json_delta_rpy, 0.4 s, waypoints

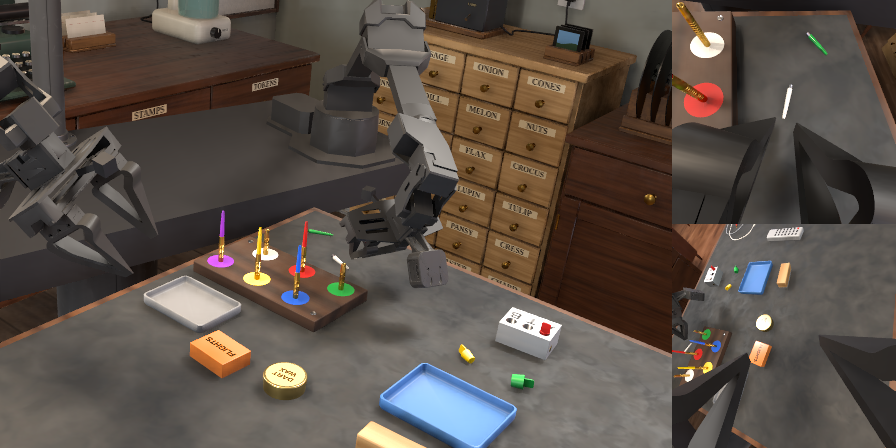R 514 -234 201, 42 49 -77, 62 -77 -15, 66. L 417 189 38, -59 2 -81, 14 99 -8, 19. Camera 1185 -601 597, -65 63 -42, 65 75 10

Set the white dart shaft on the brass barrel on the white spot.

{"right": {"position": {"x": 0.1, "y": -0.1, "z": -0.1}, "rotation": {"roll": 0.0, "pitch": -0.1, "yaw": 0.0}}, "left": {"position": {"x": -25.9, "y": 2.3, "z": -22.0}, "rotation": {"roll": -0.2, "pitch": -0.4, "yaw": 0.6}}}
